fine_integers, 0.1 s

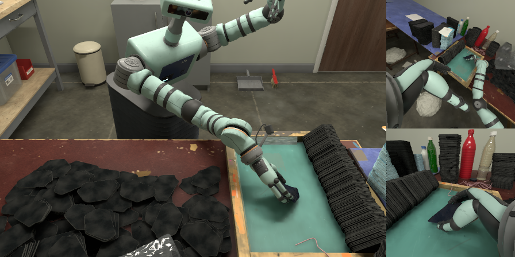R 882 -220 47, 53 46 -71, 71 -70 8, 50, tips 13 8 105, 17 70 105, 3 72 106. L 508 98 382, -11 -79 -61, -92 -14 36, 81, tips 13 10 103, 18 -89 104, 3 -89 105. Camera 1084 -772 679, -56 55 -62, 70 71 0
88196,-22049,4686,-24825,-10841,-10721,5006,1266,825,10460,1745,7031,10522,327,7152,10572,50846,9812,38160,18476,-13249,5197,8060,1268,1025,10334,1784,-8896,10429,340,-8945,10527

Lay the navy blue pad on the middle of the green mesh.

87707,-22498,2665,-24827,-10839,-10706,4789,1277,995,10456,1744,6884,10513,334,7025,10520,50869,9809,38138,18481,-13257,5202,8060,1268,1025,10334,1784,-8896,10429,340,-8945,10527
